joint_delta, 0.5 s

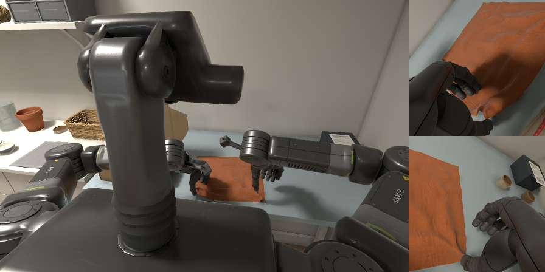R joints 98 41 -89 124 54 -102 105, 474 -158 65, 0 0 -100, 90 -44 0, 48, tips 15 15 125, 21 78 125, 4 79 125, -12 79 122, -28 81 109. L joints 84 35 -82 121 45 -80 66, 467 46 22, 1 0 -100, -94 35 0, 48, tips 15 -15 124, 21 -78 125, 4 -79 126, -12 -79 122, -28 -81 109. Torso joints 189. Base. Camera -105 -104 567, 84 19 -50, 19 -98 -4

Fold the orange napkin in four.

R495547529401529752110501t500499500i500500500m500500500r500500500l500500500 L541499519498553478497501t500501500m500500500r500500500l500500500 B500500500
